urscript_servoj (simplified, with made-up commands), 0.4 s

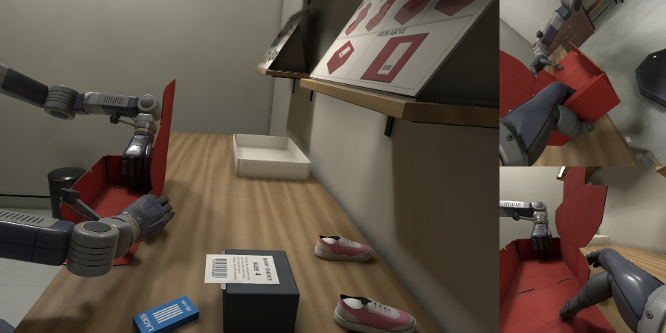R joints 45 51 -57 42 122 -75 -58, 585 -202 837, -7 78 -62, 75 45 48, 96, tips 26 -15 122, 21 106 124, 4 106 125, -13 107 122, -28 105 102. L joints 15 68 -63 42 96 -88 -87, 562 59 830, -2 -5 -100, 30 95 -6, 22, tips 16 -21 126, 20 -61 123, 4 -55 126, -12 -55 121, -28 -77 110. Torso joints 518. Base. Camera 605 -909 1193, 30 91 -30, 95 -29 9
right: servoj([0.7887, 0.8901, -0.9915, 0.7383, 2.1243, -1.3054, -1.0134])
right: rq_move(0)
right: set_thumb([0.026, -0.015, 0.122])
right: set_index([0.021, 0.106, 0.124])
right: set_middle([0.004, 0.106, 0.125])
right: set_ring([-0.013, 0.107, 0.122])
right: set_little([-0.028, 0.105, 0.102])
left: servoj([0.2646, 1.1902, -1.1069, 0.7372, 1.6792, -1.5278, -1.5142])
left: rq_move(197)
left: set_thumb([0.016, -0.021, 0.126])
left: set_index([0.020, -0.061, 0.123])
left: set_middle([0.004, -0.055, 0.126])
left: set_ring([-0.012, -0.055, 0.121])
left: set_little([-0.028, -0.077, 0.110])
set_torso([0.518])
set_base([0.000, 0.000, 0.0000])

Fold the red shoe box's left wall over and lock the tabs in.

right: servoj([0.7903, 0.8515, -0.9737, 0.7235, 2.1349, -1.3045, -1.0732])
right: set_thumb([0.018, -0.011, 0.123])
right: set_little([-0.028, 0.104, 0.102])
left: servoj([0.2733, 1.2042, -1.1423, 0.7342, 1.7194, -1.5208, -1.5217])
left: rq_move(235)
left: set_thumb([0.013, -0.041, 0.117])
left: set_index([0.020, -0.060, 0.123])
left: set_middle([0.005, -0.057, 0.124])
set_torso([0.516])
set_base([0.000, 0.000, -0.0008])
